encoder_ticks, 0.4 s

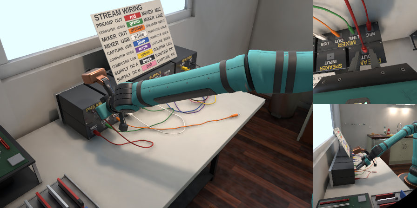R joints -20 12 103 -44 23 53, 878 228 121, 77 -2 -64, -1 100 -4, 25. Camera 201 656 677, 56 -62 -56, -74 -67 0
1823,2180,3217,1542,2314,2649,25

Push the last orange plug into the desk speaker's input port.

1821,2131,3258,1447,2415,2824,25
